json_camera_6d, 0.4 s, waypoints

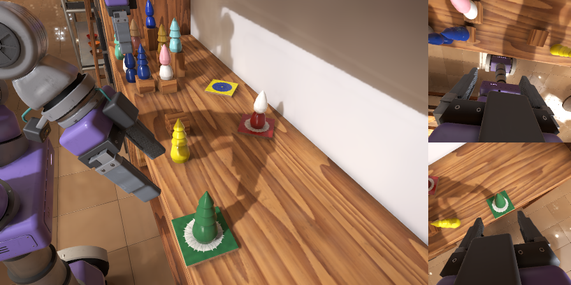R -92 39 396, 53 64 55, 7 62 -78, 77. L -235 -262 703, -1 78 62, 38 58 -72, 94. Camera 460, 5 -78 -62
{"right": {"position": [-0.092, 0.039, 0.396], "rotation": [0.845, -0.452, -0.285, 0.068, 0.620, -0.782], "gripper": 0.077}, "left": {"position": [-0.235, -0.262, 0.703], "rotation": [0.926, -0.225, 0.304, 0.378, 0.582, -0.720], "gripper": 0.094}}

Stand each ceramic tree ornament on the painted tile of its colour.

{"right": {"position": [-0.092, 0.039, 0.396], "rotation": [0.845, -0.452, -0.285, 0.068, 0.620, -0.782], "gripper": 0.077}, "left": {"position": [-0.198, -0.146, 0.658], "rotation": [0.923, -0.369, -0.111, 0.135, 0.579, -0.804], "gripper": 0.076}}
